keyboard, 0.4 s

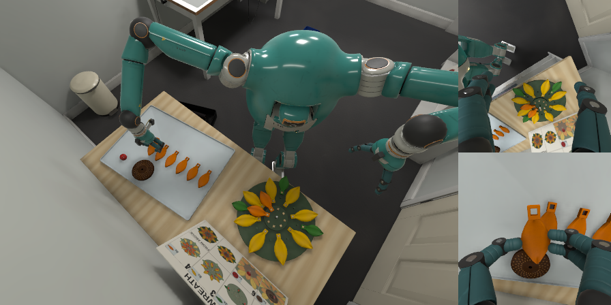R -402 874 448, -1 100 0, 94 1 -33, 36, tips 0 -27 129, 12 26 130, -12 27 130. L 409 652 241, 1 100 0, 24 0 -97, 126, tips 0 75 145, 12 -74 147, -12 -74 147. Base. Camera 1711, -4 90 43, 100 5 0

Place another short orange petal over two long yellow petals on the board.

R> d64 r6 s46 q45 x15 thumb 0 1 0
